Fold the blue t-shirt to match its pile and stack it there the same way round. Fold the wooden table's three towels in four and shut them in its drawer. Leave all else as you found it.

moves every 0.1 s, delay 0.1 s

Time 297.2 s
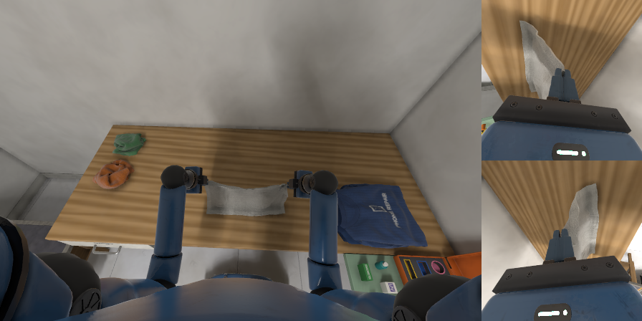C554 R549683347483588544492543410003e552658245 L461683351522588543500456590004e444658250 E503554

R501514524 L501515523
R501515524 L501515523
R501516522 L501515523
R501516521 L501516522
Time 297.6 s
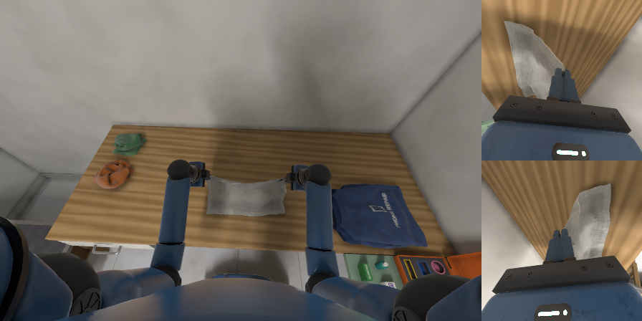C554 R549690357483588544492543410003e553657253 L461690361522588543500456590004e445657258 E503554

R502516521 L501516521
R502516521 L500516520
R501516521 L500516521
R501516522 L501516521
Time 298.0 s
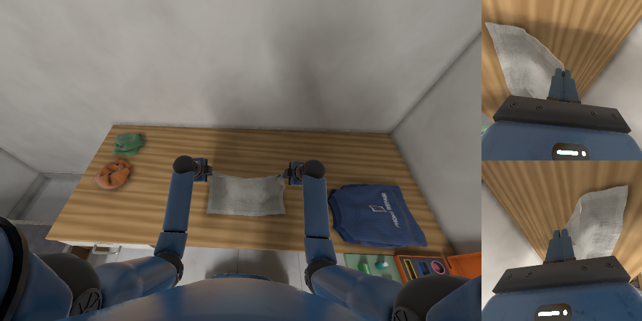C554 R550698368483588544492543410003e553655263 L462698373522588543500456590004e445656268 E503554

R501516522 L501516522
R501516521 L501516522
R501516521 L501516522
R501515522501501500500 L501516521
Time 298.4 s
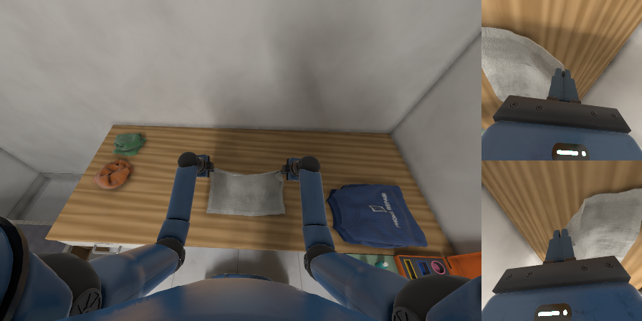C554 R550705376483588544492543410003e554653270 L462705381522588543500456590004e445654275 E503554

R501515522 L501515521501500501500
R501514520502500500500 L501514521
R501513519 L500513519501500500500
R501510515 L500510515502500500500
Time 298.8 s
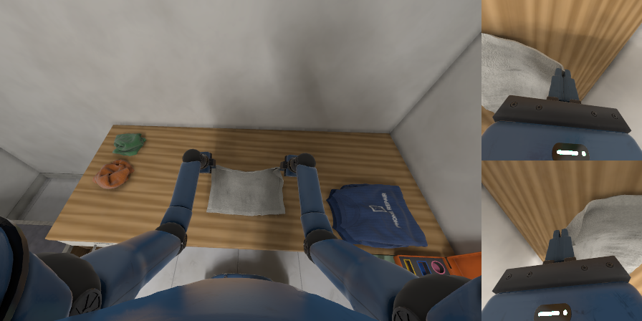C554 R551712386483587546491545411003e555650279 L463712391521588544500455590004e446650285 E503554

R501507510501501500500 L500506510
R501503504 L501503505
R500500501
L500499499
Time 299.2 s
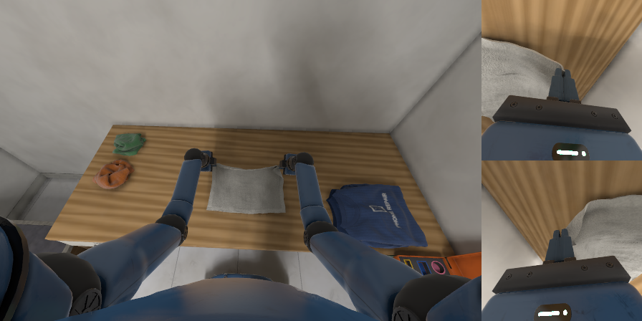C554 R551714390483587547491546412003e555647284 L463715394521587545500454589004e446648290 E503554

hold
hold
hold
hold
hold
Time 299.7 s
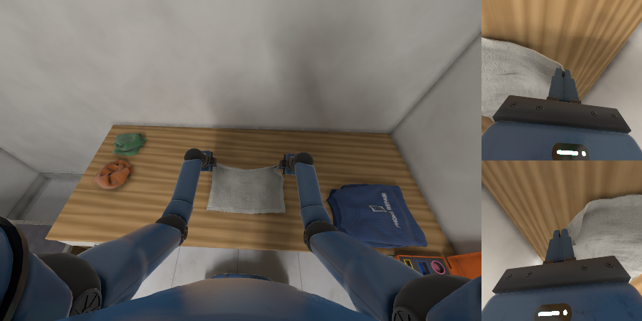C554 R551714390483587547491546412003e555647284 L463714395521587545500454589004e446648290 E503554

hold
R500499498 L500499498 B501500500
R500500495 L500500495 B504500500
R500500493 L500500493 B507500500
R500500492 L500501492 B509500500
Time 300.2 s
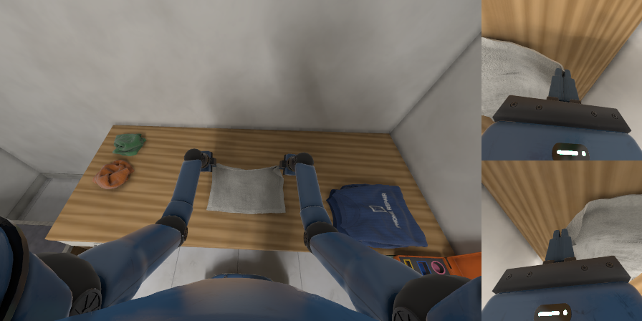C554 R551714389483587547491546412003e555648284 L463714394521587545500454589004e446648289 E503554

R500501491 L500500492 B510500501
R500500489 L500501489 B512499501
R500500486 L500500487 B513499501
R500500485 L500499485 B514500500
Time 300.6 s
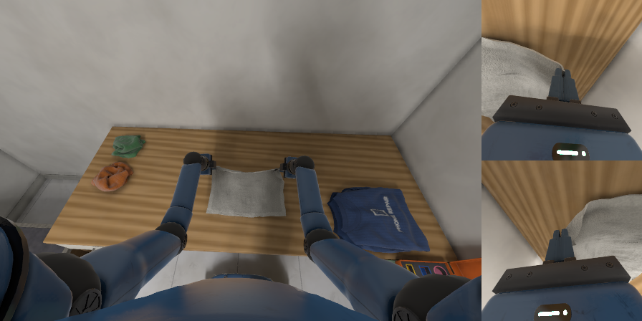C554 R551714385483587547491546412003e555650278 L463714389521587545500454589004e446650284 E503554

R500500485 L500499485 B514500501
R500500485 L499500485 B515500501
R499500485 L499500486 B515499501
R499500485 L500500486 B515500500
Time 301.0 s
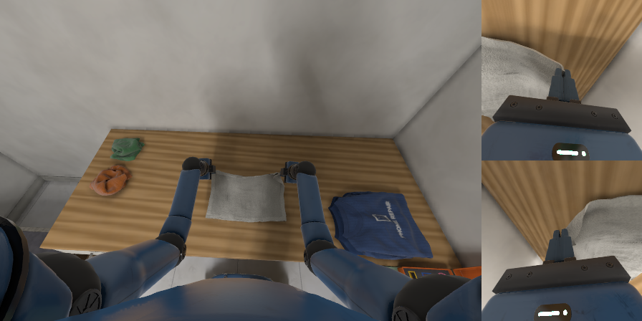C554 R551714378483587547491546412003e554653272 L463714383521587545500454589004e446653277 E503554

R500500486 L500501486 B514500501
R500500487 L500500487500501500500 B513500501
R500499488 L499499488 B511499501
R500499490 L499499490 B510499500
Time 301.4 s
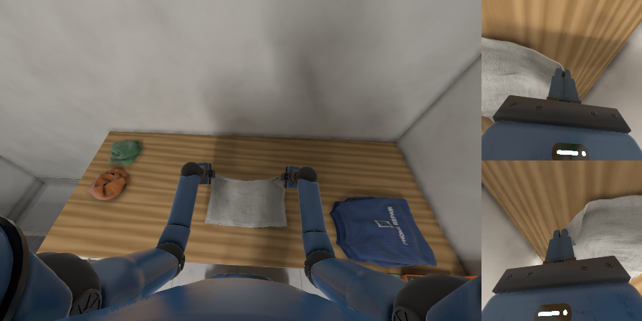C554 R550715371483587547491546412003e554655264 L463714376521587545500454589004e445655270 E503554

R500500491 L500500492 B508500500
R500500494 L501500495 B506500500
R499499497 L500500497
R499499498
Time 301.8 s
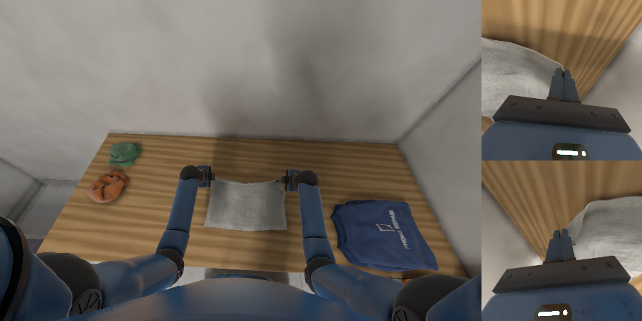C554 R550714368483587547491546412003e553656261 L462714374521587545501454589004e445656268 E503554

hold
hold
L500499499
hold
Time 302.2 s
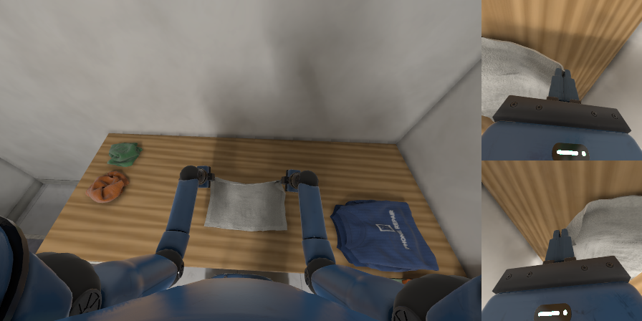C554 R550714368483587547491546412003e553656262 L462714374522587545501454589004e445656268 E503554

hold
hold
hold
hold
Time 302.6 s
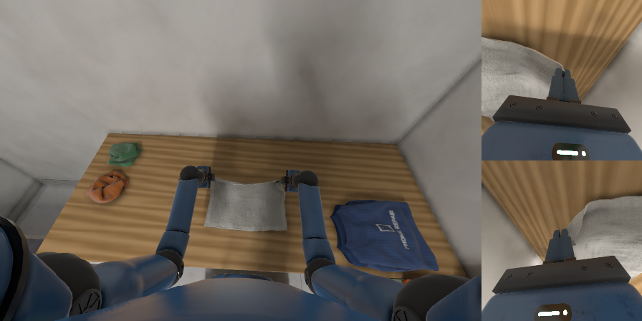C554 R550714368483587547491546412003e553656261 L462714373521587545501454589004e445656267 E503554

hold
R500499500
R500499500e500505499 L500499500e500505499
Re500509499 Le500509499
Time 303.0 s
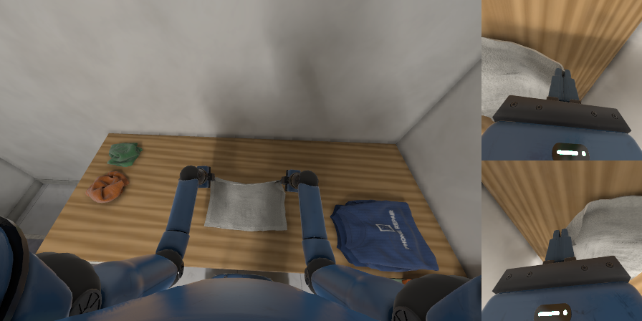C554 R550714368483587547491546412003e553656261 L462714373521587545501454589004e445656268 E503554

Re500512499 Le500512499
Re500513500 Le500513500
Re500516500 Le500516500
Re500518500 Le500518500
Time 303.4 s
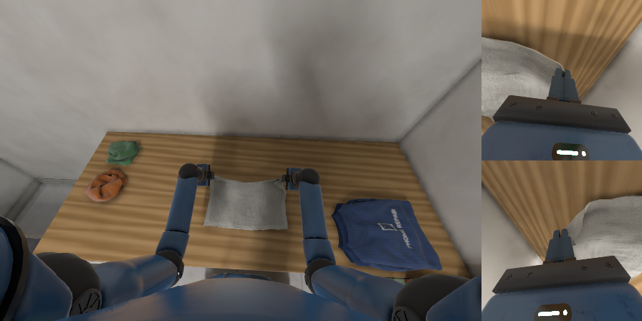C554 R550709368483587547491546412003e553656261 L462709373521587545501454589004e445656267 E503554

R500499500e500519501 Le500519501
Re500519501 Le500519501
Re500519502 Le500519502
Re500519503 L500499500e500519503
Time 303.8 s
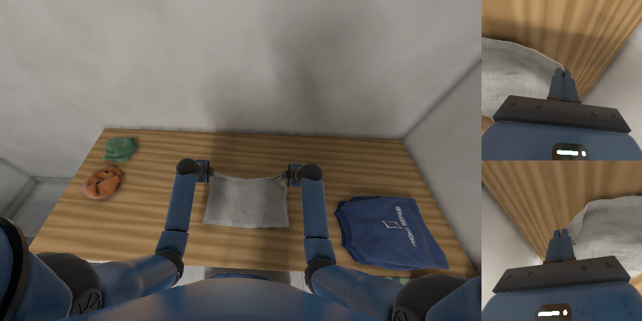C554 R550701368483587547491546412003e553656261 L462701373521587545501454589004e445656267 E503554

Re500519503 Le500519503
Re500519503 Le500519503
Re500519504 Le500519504
Re500519505 Le500519504
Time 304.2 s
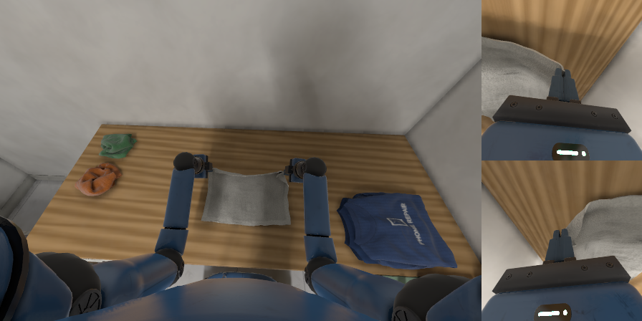C554 R550692368483587547491546412003e553656262 L462692373521587545500454589004e445656268 E503554

R500500500e500517505 L500500500e500517504
Re500514504 L500500500e500514504
Re500511503 Le500511503
Re500508503 Le500508503
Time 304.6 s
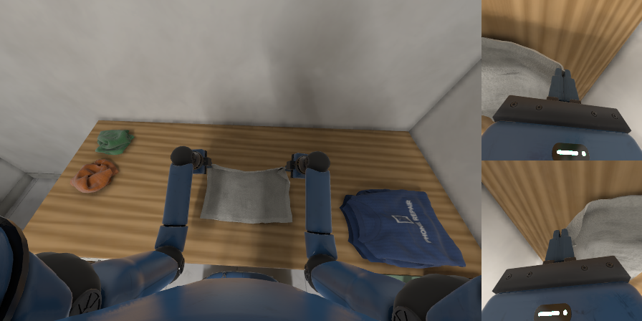C554 R550684368483587547491546412003e554655264 L462684373521587545501454589004e445655270 E503554

R500501500 L500501500
hold
hold
hold
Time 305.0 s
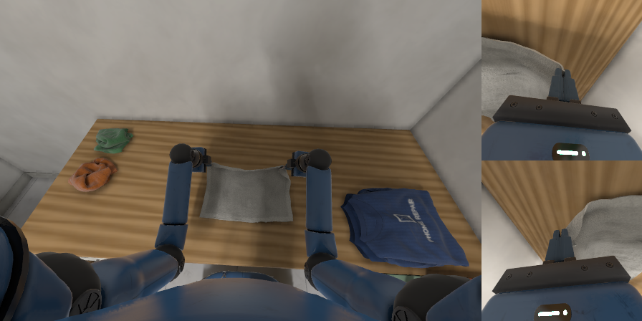C554 R550682368483587547491546412003e554655265 L462682373521587545501454589004e445655271 E503554

R500504503498500500500 L501504503498500500500
R500509507497500499500 L501509507497500501500
R501515512495500499500 L501516512495501502500
R501520515492500499500 L501520515492501502500
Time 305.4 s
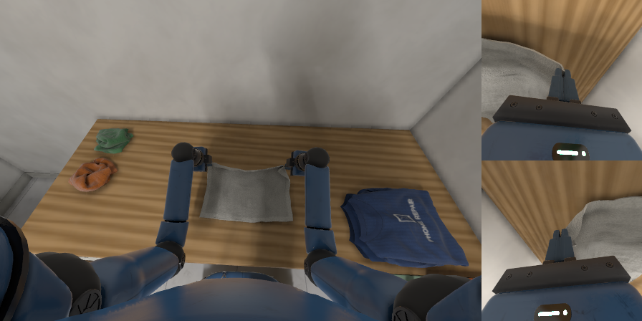C554 R550685371484588544491543410003e554654267 L463685376521588542501457590004e446654273 E503554

R501523516491500500500 L500522516491500501500
R501523516491500500500 L500523515491500501500
R501523514491499500500 L501524514490501501500
R501522512490499500500 L501522512490501501500
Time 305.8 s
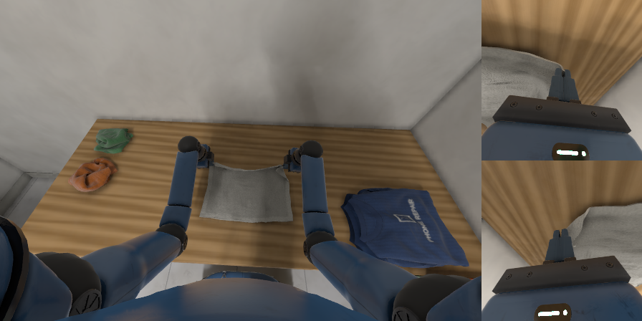C554 R551695377484594532492531405003e554650278 L463695382519594530503469595004e446650284 E503554

R501518509492500500500 L500517509492501501500
R500512507494500500500 L500512506494501501500
R500506503 L500506503497500500500
hold
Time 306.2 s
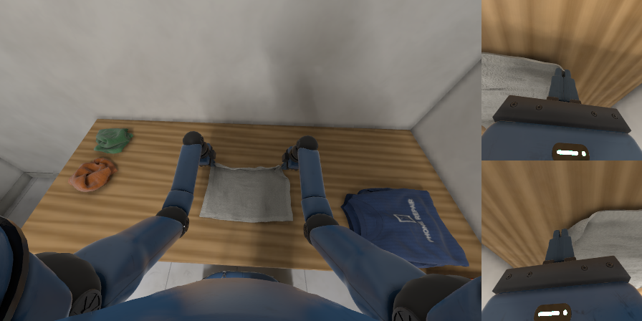C554 R551703381483596521492520402003e555645288 L463703386519596519504480598004e447645294 E503554

hold
hold
hold
hold
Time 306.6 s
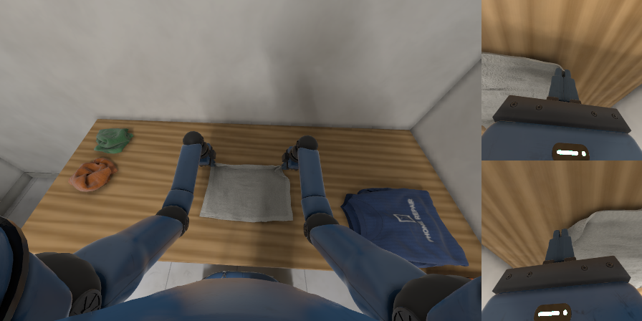C554 R551703381484596521492520402003e555644289 L463702386519596519504480598004e447644296 E503554

hold
R503499499500500500522
R507499499500500500529
R513499499498500498500
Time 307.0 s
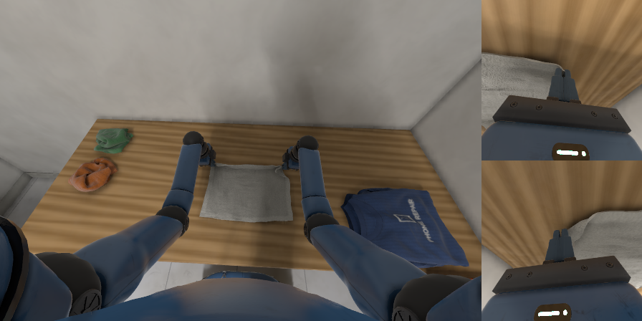C554 R552702381484596521492520402003e555644289 L463703386519596519504480598004e447644295 E503554

R518498500497500495534
R518496501496500494500
R514494501495500495500
R510489502496500495500
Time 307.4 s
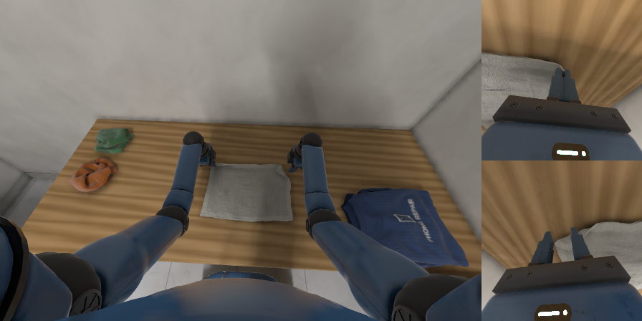C554 R559701381490598516494515401037e557643291 L463703386519596519504480598004e447644295 E503554

R508485501496500496500
R505486501497500497500
R503489501498500498500
hold
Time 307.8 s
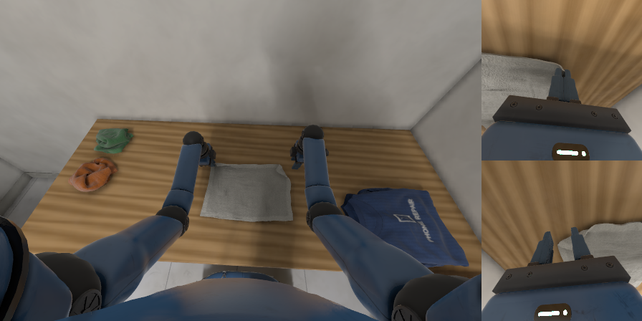C554 R562696382495599511494511401037e557640296 L463703386519596519504480598004e447644295 E503554

R500498501
hold
hold
R498499499499504500500
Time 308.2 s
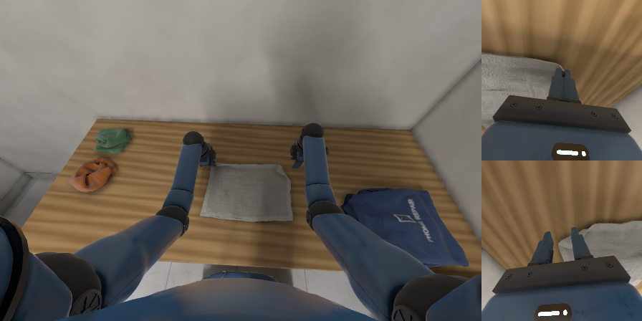C554 R562695382495599510494510401037e557639296 L463703386519596519504480598004e447644295 E503554

R497498498499508500500
R496497498499511501500
R496497497498515501500
R495497497498517501500
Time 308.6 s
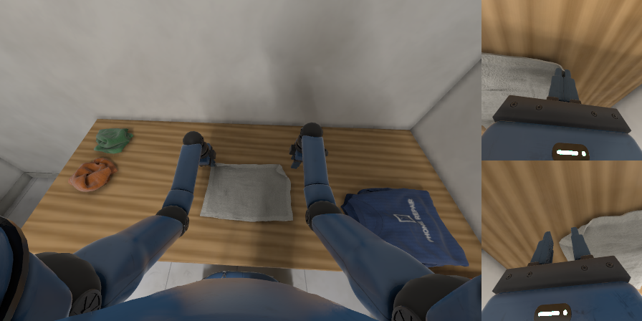C554 R561694381496599509481508402037e557639296 L463703386519596519504480598004e447644295 E503554

R495497497498518501497
R495498497498519501500
R494498498498518500500
R494498498498518500500
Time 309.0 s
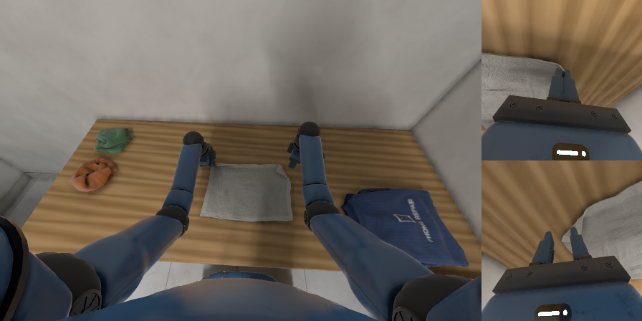C554 R559693380497600507454505411034e555640296 L463703386519596519504480598004e447644295 E503554

R494498499499519501500
R495498499499519501500
R495499498498518500500
R495499498498518500500
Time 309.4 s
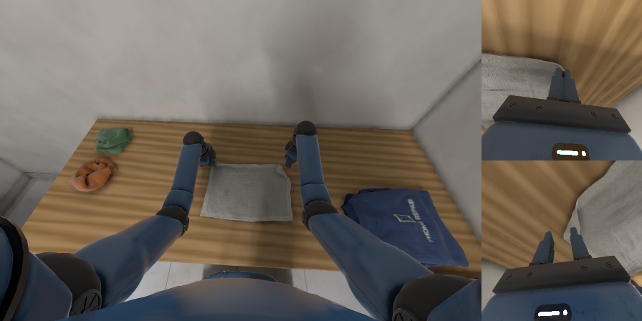C554 R556693380498600506431503428034e554639296 L463703386519596519504480598004e447644295 E503554

R495500499499519500497
R495500500499519500500
R494499500499518500500
R494500499499518500500
